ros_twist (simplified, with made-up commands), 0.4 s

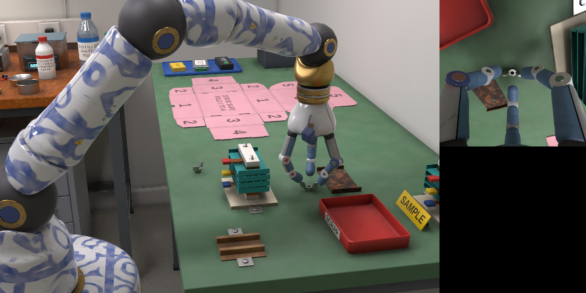R 564 128 886, 0 -1 -100, -62 78 0, 31, tips 0 -27 145, 19 11 145, -19 11 145. Base. Camera 253 -830 1362, 13 91 -38, 99 -15 -2

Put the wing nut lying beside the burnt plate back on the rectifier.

twist: {linear: {x: 0.002, y: -0.002, z: -0.035}, angular: {x: 0.01, y: -0.01, z: 0.01}}
gripper: {position: 0.028}
thumb: {thumb_x: 0.000, thumb_y: 0.006, thumb_z: 0.004}
index: {index_x: 0.002, index_y: 0.002, index_z: 0.006}
middle: {middle_x: -0.002, middle_y: 0.002, middle_z: 0.006}
cmd_vel: {linear: {x: 0.000, y: 0.000}, angular: {z: 0.000}}
